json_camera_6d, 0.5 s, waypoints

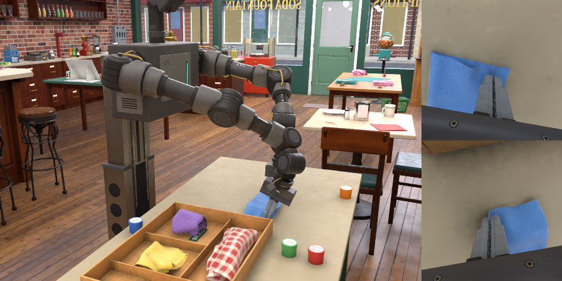R 200 256 1458, -31 87 38, -87 -42 26, 2. L 271 211 1645, 0 97 26, 92 10 -37, 2. Base. Camera 657, 0 -96 -26
{"right": {"position": [0.200, 0.256, 1.458], "rotation": [-0.384, 0.250, -0.889, -0.869, -0.424, 0.256], "gripper": 0.002}, "left": {"position": [0.271, 0.211, 1.645], "rotation": [0.387, -0.241, 0.890, 0.922, 0.100, -0.374], "gripper": 0.002}, "base": [0.000, 0.000, 0.000]}

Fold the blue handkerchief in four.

{"right": {"position": [0.206, 0.256, 1.452], "rotation": [-0.385, 0.253, -0.888, -0.899, -0.322, 0.298], "gripper": 0.022}, "left": {"position": [0.271, 0.211, 1.644], "rotation": [0.388, -0.242, 0.889, 0.922, 0.101, -0.374], "gripper": 0.021}, "base": [0.000, 0.000, 0.000]}
